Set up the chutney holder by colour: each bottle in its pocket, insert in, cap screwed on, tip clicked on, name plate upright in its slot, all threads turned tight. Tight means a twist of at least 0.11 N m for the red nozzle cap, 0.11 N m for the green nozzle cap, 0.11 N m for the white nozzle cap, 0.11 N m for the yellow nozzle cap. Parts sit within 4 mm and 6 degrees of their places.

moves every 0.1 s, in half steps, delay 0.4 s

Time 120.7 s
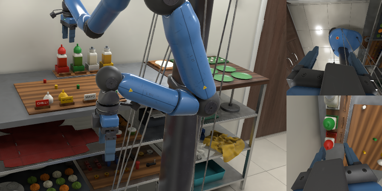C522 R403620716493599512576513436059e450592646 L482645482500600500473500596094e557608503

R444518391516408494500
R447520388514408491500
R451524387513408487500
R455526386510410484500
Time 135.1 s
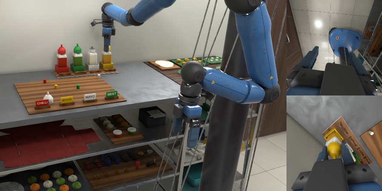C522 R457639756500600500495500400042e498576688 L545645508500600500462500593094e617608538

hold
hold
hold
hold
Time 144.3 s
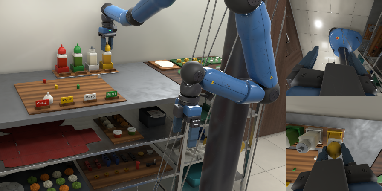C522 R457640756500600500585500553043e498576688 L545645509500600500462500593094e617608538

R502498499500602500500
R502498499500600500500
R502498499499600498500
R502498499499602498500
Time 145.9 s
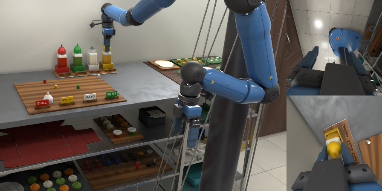C522 R456640756500600500526500403043e498575688 L545645509500600500462500593094e617608538

hold
R500494500
R499478498
R497458497500498500500
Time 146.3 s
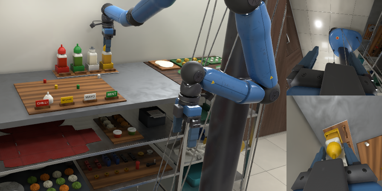C522 R457640756500600500528500404059e498576687 L545645509500600500462500593094e617608538

R490440488500492500500
R479434471501486502500
R457448442504480502500
R440468415504472502500
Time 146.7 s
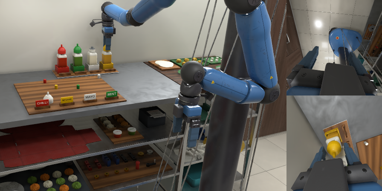C522 R456635756500600500529500404059e498576687 L545645509500600500462500593094e617608538

R434486399504466502500
R438498393505464503504
R441508391505460503500
R445512390505456503500
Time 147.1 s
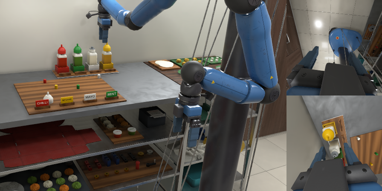C522 R448624744498600503543503410059e495583680 L545645509500600500462500593094e617608538

R450516389504454505500
R453518386503452503500
R455518386504452502500
R458518387503452500500
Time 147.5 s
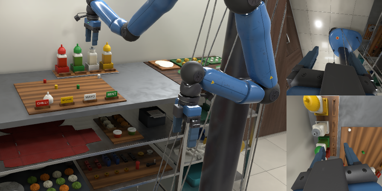C522 R435625720494600506568509428059e493593664 L545645509500600500462500593094e617608538

R460520385502450499500
R463520383502450499500
R466518383500450497500
R466518383499452496500
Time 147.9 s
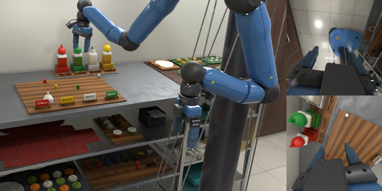C522 R425629695490599507590511458063e493600651 L545645509500600500462500593094e617608538

R467520382499454496500
R467522382499454493500
R469522383499456493500
R469522383498458494500
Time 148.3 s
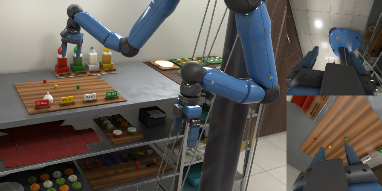C522 R417633669491599504599509494063e492603639 L545645509500600500462500593094e617608538

R471528384498462494500
R472534388499466493500
R474544402498470494500
R478552423499476496500
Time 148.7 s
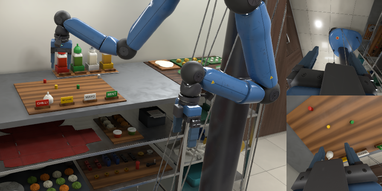C522 R410638642495600501596504528063e488603630 L545645509500600500462500593094e617608538

R486550455499486498500
R495542481500492500500
R500524497
hold
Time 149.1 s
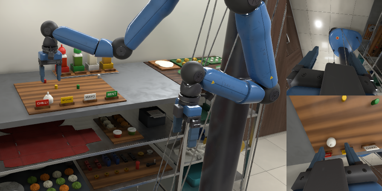C522 R404648621500600501587500549063e484600621 L545645508500600500462500593094e617608538

hold
hold
R500500500
hold
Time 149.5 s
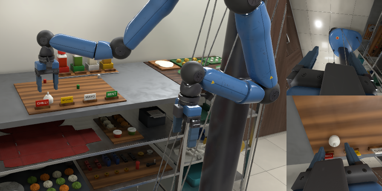C522 R404654618500600501585500553063e483600620 L545645509500600500462500593094e617608538

R498500501
R498502501
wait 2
R500498500
hold
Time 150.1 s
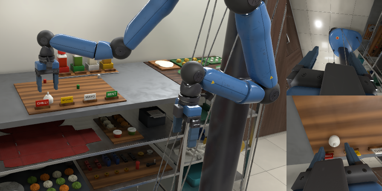C522 R403654618500600501585500553063e483600620 L545645509500600500462500593094e617608538

R501506502
R501518504
R499530506497500500500
R498540501
R500542500500500500500
R500540500
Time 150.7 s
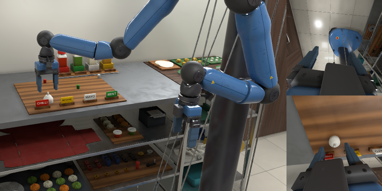C522 R404655619500600501585500553063e483600620 L545645508500600500462500593094e617608538

R500532500
R500520500
R500508500500500500477
R500502500
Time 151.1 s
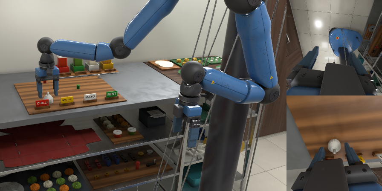C522 R403664619500600500585500553063e483599621 L545645509500600500462500593094e617608538

hold
hold
hold
hold
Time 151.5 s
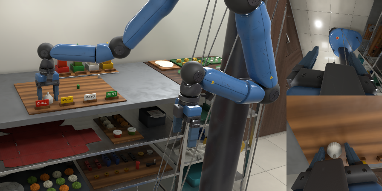C522 R403668619501600500585500553063e482599621 L545645509500600500462500593094e617608538

R500488503500498500500
R499468506500494500496
R499446521500486500500
R500428550500476500500
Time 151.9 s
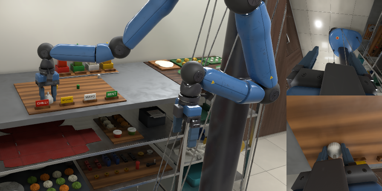C522 R403668619501600500585500553043e483599621 L545645509500600500462500593094e617608538

R501422577500464500500
R504428596500456500500
R505438607500450500500
R506444611501446502500
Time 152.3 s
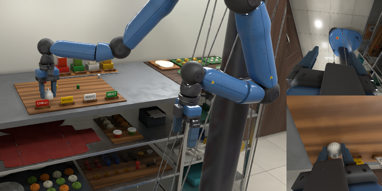C522 R403659623500600500581500559043e483600623 L545645508500600500462500593094e617608538

R508448613503442500500
R513452614503438500500
R516456614502436499500
R519458614502434499500
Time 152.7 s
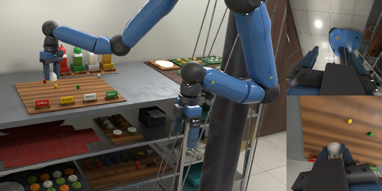C522 R404644644499600499555501583043e482598633 L545645509500600500462500593094e617608538

R522460614503432500500
R527462615503430500500
R532464614502430499500
R536464613502432499500
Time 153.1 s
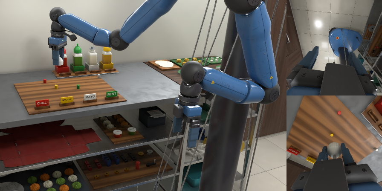C522 R407633669499600500511500599043e480593644 L545645508500600500462500593094e617608538

R540468612502434499500
R543472612502436499500
R546474612500438500500
R550478611500442500500
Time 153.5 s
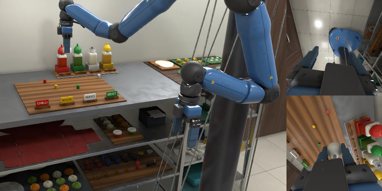C522 R413625695499600500460499592043e480587657 L545645509500600500462500593094e617608538

R554488609502446499500
R557500606502450499500
R551518593500460500500
R540540571501468502500
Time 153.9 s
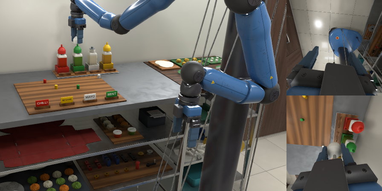C522 R423619720500600500422500563043e482579671 L545645509500600500462500593094e617608538

R526552544503478500500
R510550518502488499500
R500534503
hold
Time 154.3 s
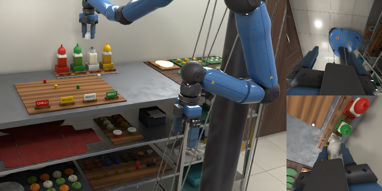C522 R434621742500600499406500533043e486571683 L545645509500600500462500593094e617608538

hold
hold
R500500500
hold
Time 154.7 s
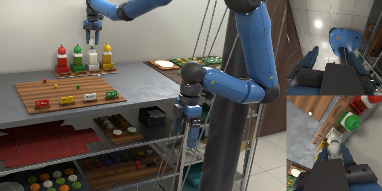C522 R436631746501600500403501525043e487570684 L545645509500600500462500593094e617608538

hold
R500508500
R500516500
R500522500
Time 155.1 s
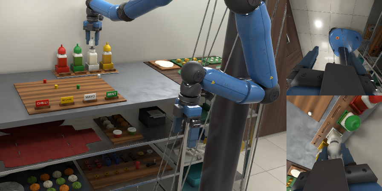C522 R436631746500600500403500525043e487570684 L545645509500600500462500593094e617608538

R500524500
R500524500
R500520500
R500512500
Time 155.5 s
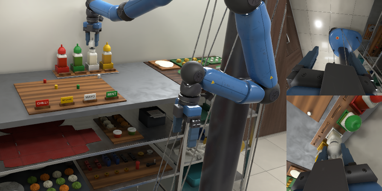C522 R436633746501600500403500525043e487569684 L545645509500600500462500593094e617608538

R500506500500504503500
R500504500498526501500
R500504500500552500500
R500504500500578500500
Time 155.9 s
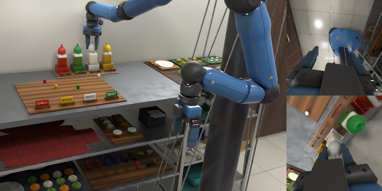C522 R436638746500600500403500526043e486568684 L545645509500600500462500593094e617608538

R500504500500596500500
R500504500500602500500
R502504499499604498500
R502504499499604498500
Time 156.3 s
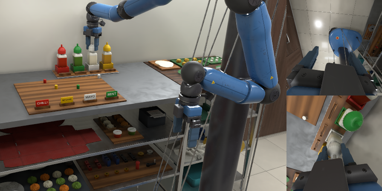C522 R436638746499600500414499551042e487569684 L545645508500600500462500593094e617608538

R502504499500604500500
R502504499500606500500
R502504499499606498500
R500504497499604498500
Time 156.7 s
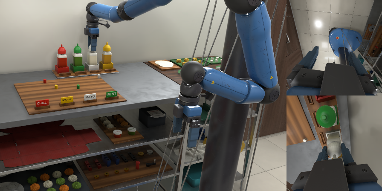C522 R436638746500600500474500597042e486569684 L545645508500600500462500593094e617608538

R500504497498604501500
R500504497498604501500
R500504497497604500500
R500504497497604500500
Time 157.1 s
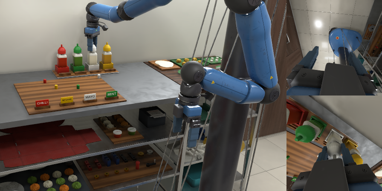C522 R436639746500600501551499586042e486568685 L545645509500600500462500593094e617608538

R500504497498604501500
R499504496500604500500
R499504496500604500500
R497504497498604501500
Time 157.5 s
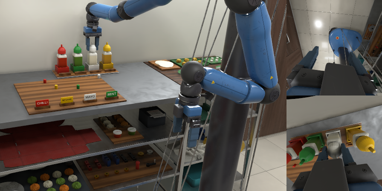C522 R436639746500600500597500525042e486567685 L545645509500600500462500593094e617608538

R497504497498604501500
R499504498500604500500
R499504498500602500500
R499504498500588500500
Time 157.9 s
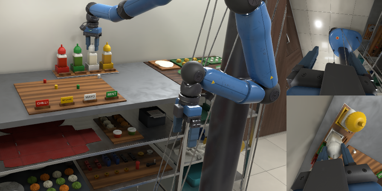C522 R437639746501600500586500448042e486568685 L545645509500600500462500593094e617608538

R499504498501566502500
R499504498500536503500
R497502500498512501500
hold
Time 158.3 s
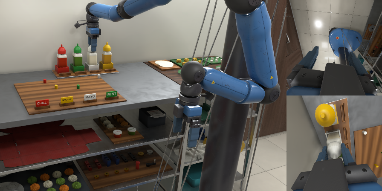C522 R437639746501600500526500403042e486567685 L545645508500600500462500593094e617608538

R499502498500500500500
hold
hold
R499502498500500500513
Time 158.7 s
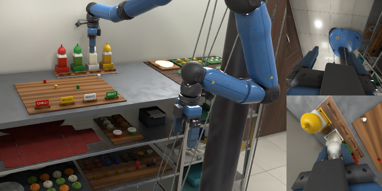C522 R437639746500600500502500400042e486567685 L545645508500600500462500593094e617608538

hold
hold
R498502501
R498500501500494500500
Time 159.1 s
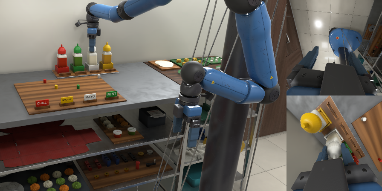C522 R437639746500600500502500400042e486568685 L545645508500600500462500593094e617608538

R500498500500468500500
R502498499500440500500
R502498499500416500500
R500500500500400500500
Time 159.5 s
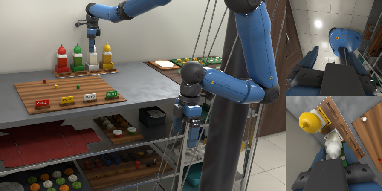C522 R436640746500600500503500400055e486568685 L545645509500600500462500593094e617608538

R500500500500392500500
R500498500500390500500
R501498502500390500500
R501500502500392500500
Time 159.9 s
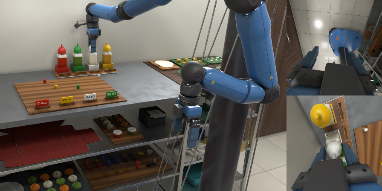C522 R436639746500600500551500414055e486568684 L545645509500600500462500593094e617608538

R500500500499392498500
R500500500499392498500
R500498500500390500500
R502500499500390500500
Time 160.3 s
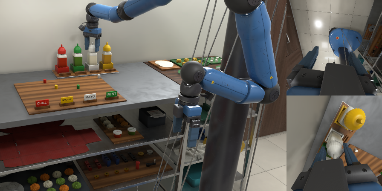C522 R436639746500600500598500480055e486569684 L545645509500600500462500593094e617608538

R502500499500392500500
R500498500500394500500
R500500500500406500500
R500500500500424500500
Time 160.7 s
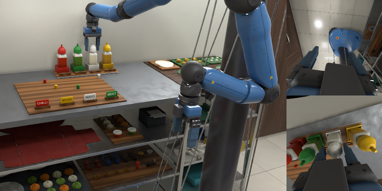C522 R436639746500600500581500559055e486568685 L545645509500600500462500593094e617608538

R500500500500458500500
R500498500500486500500
hold
R500498500500500500484
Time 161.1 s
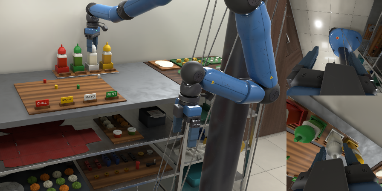C522 R436639746500600500519500598055e486568685 L545645509500600500462500593094e617608538

hold
R500500500
hold
hold
